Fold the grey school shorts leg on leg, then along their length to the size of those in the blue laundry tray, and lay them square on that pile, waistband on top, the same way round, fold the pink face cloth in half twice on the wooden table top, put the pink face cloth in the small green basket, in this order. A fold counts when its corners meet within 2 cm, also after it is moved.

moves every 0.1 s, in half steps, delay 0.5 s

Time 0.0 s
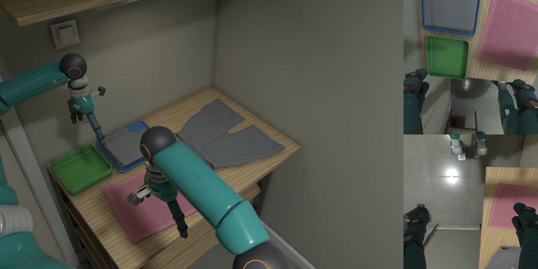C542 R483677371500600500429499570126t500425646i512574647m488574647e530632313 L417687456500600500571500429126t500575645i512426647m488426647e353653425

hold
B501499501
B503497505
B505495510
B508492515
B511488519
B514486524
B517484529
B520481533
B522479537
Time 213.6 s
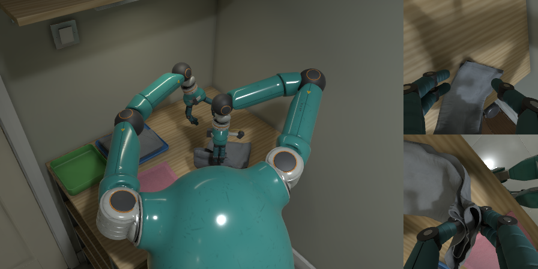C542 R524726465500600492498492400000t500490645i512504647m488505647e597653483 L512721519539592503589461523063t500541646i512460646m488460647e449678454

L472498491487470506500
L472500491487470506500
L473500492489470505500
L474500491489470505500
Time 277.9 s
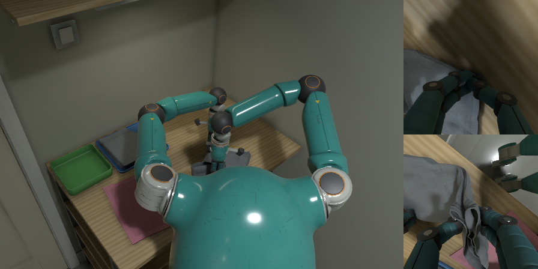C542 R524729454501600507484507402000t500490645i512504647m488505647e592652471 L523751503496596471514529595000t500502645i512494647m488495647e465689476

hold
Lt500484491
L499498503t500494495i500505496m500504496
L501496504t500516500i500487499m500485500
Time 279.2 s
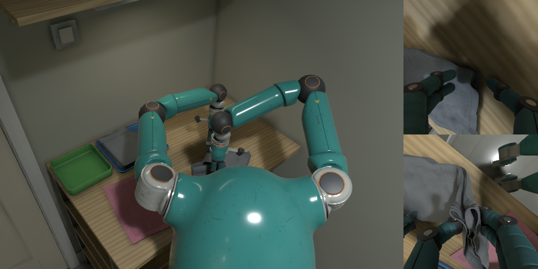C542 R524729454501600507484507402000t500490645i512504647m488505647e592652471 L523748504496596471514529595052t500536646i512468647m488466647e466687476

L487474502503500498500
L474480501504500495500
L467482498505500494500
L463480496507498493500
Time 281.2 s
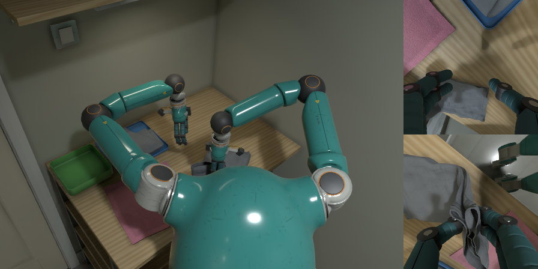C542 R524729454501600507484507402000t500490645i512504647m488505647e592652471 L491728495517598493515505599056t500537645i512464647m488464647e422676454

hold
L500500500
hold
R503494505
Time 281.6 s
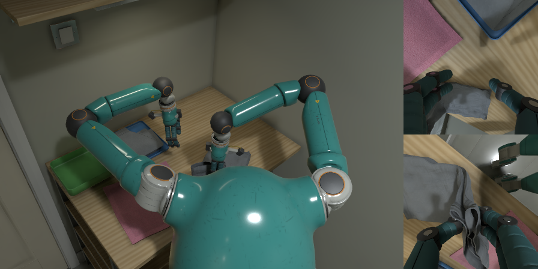C542 R524729454501600507484507402000t500490645i512504647m488505647e592652471 L486726491520598497514500599056t500537645i512464647m488464647e415674446

R505488511498500501500
R505484514
R505484514
R503482515497500499500
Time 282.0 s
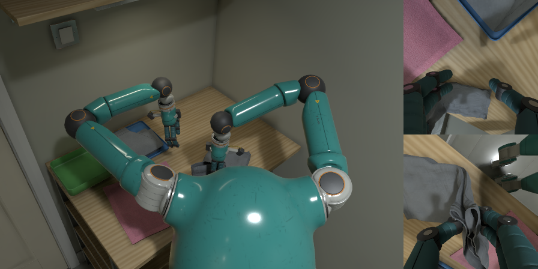C542 R524729454501600507484507402000t500490645i512504647m488505647e592652471 L486726491520598497514500599056t500537645i512464647m488464647e415674446

R504482517
R505480518497500499500
R507478517
R506478520498500501500
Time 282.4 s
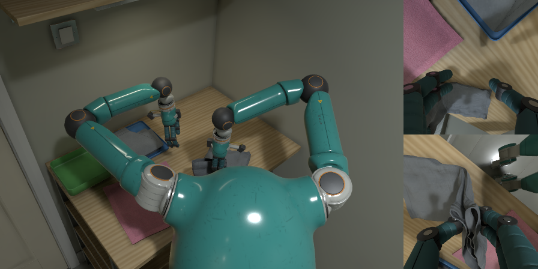C542 R525726457501600506484506402000t500490645i512504647m488505647e595651471 L486726491520598497514500599056t500537645i512464647m488464647e415674446

R505476521497500502500
R506476520496500501500
R508476521497500499500
R506478523496500501500
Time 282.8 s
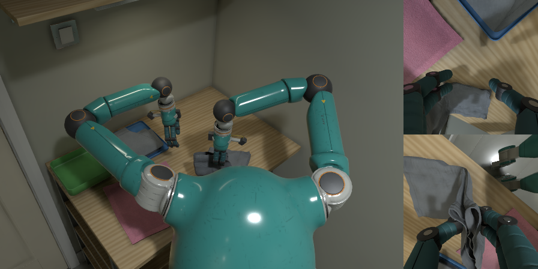C542 R526722460501600504484504401000t500490645i512504647m488505647e598650470 L486726491520598497514500599056t500537645i512464647m488464647e415674446

R505480525496500501500
R507486527496500501500e512494496
R508492529e506498498
R508500529497500499500e509510503
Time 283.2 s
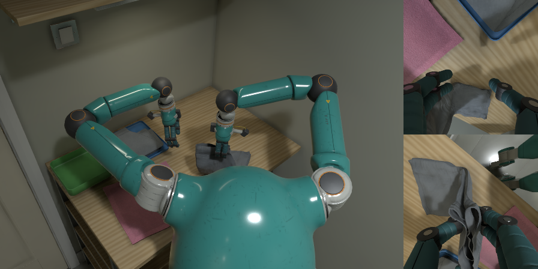C542 R527717464500600502484502401000t500490645i512504647m488505647e601650470 L486726491520598497514500599056t500537645i512464647m488464647e415674446

R509508530496500501500e506516505
R507514531496500501500e506516505
R506520530496500501500e505518507
R506522530496500501500
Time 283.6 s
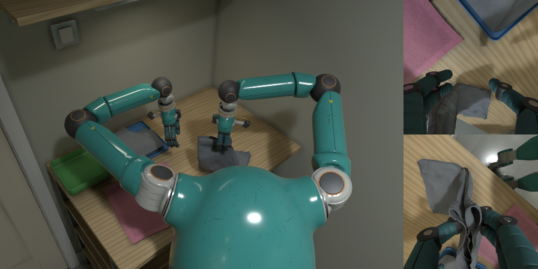C542 R529713471500600498484498401000t500490645i512504647m488505647e604650470 L486726491520598497514500599056t500537645i512464647m488464647e415674446

R507524527496500501500
R507526527494500502500
R505522525494500502500
R504522524496500501500
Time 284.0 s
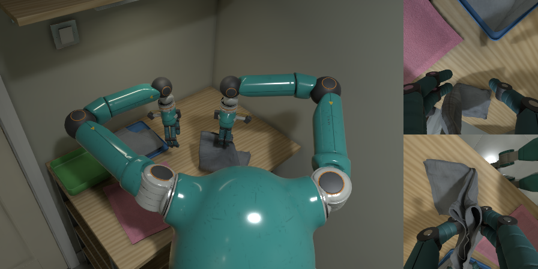C542 R530716478499600495484494401000t500490645i512504647m488505647e605654471 L486726491520598497514500599056t500537645i512464647m488464647e415674446

R504524524496500501500
R504524524496500501500
R506524523496500501500
R506524523494500502500
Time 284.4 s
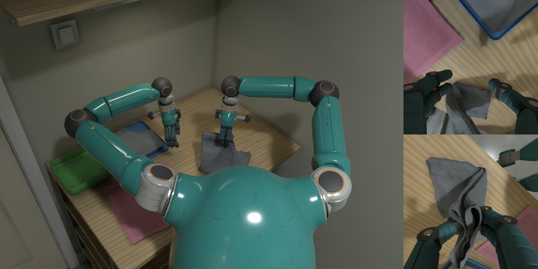C542 R532721484498599490484490402000t500490645i512504647m488505647e606659473 L486726491520598497514501599056t500537645i512464647m488464647e415674446

R503524522494500502500
R503524522496500501500
R503522522496500501500e491512504
R505522521496500501500
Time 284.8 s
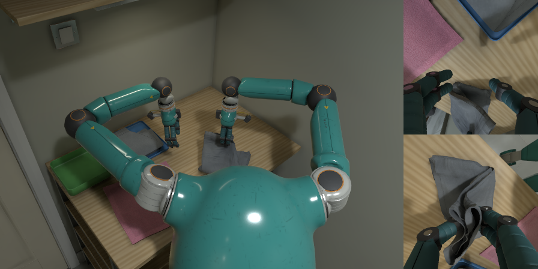C542 R533727489498599486484486402000t500490645i512504647m488505647e605663474 L486726491520598497514500599056t500537645i512464647m488464647e415674446

R505520521496500501500
R503520522496500501500
R502522520496500501500
R504522519496500501500
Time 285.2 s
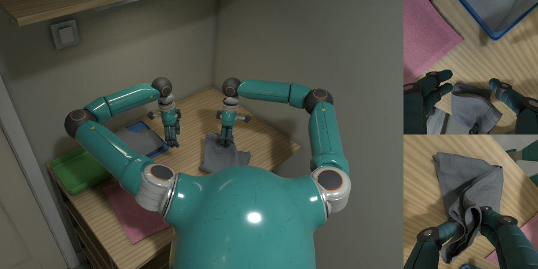C542 R534732493497598482484482403000t500490645i512504647m488505647e604668475 L486726491520598497514500599056t500537645i512464647m488464647e415674446

R505520521496500501500
R504518519496500501500
R503518518496500501500
R503516518496500501500
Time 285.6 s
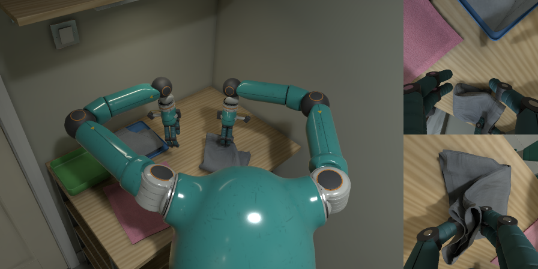C542 R534737498496598478484478404000t500490645i512504647m488505647e602672476 L486726491520598497514500599056t500537645i512464647m488464647e415674446

R501514516497500502500
R503514515497500502500
R503514515496500501500
R501508509
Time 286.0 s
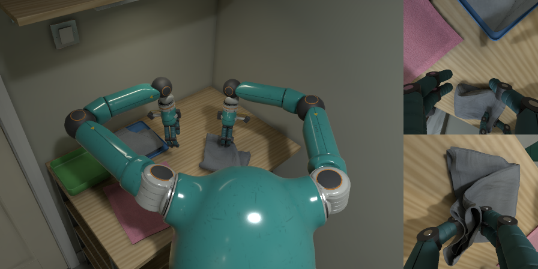C542 R535741502496597474485474405000t500490645i512504647m488505647e600676476 L486726491520598497514500599056t500537645i512464647m488464647e415674446

hold
hold
hold
hold
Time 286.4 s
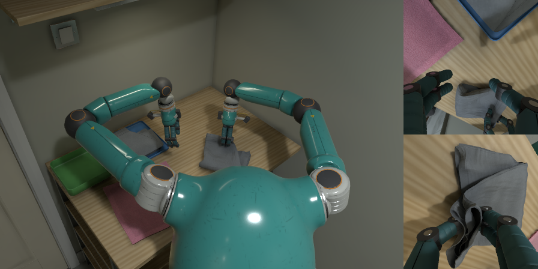C542 R536744506495596471485471406000t500490645i512504647m488505647e597679477 L486726491520598497514500599056t500537645i512464647m488464647e415674446

hold
R499504503
R499510506
R499514506
R499516506
R499516506
R498516504
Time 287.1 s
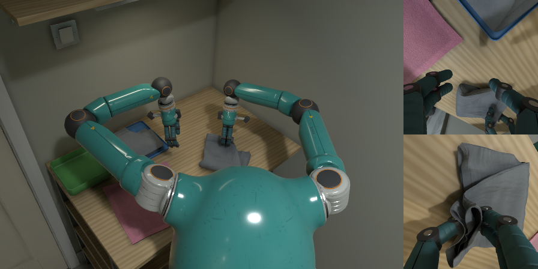C542 R536744506495596471485471406000t500490645i512504647m488505647e597680477 L486726491520598497514500599056t500537645i512464647m488464647e415674446

R498514504502500499500e493500500
R498512504
R498506501
hold
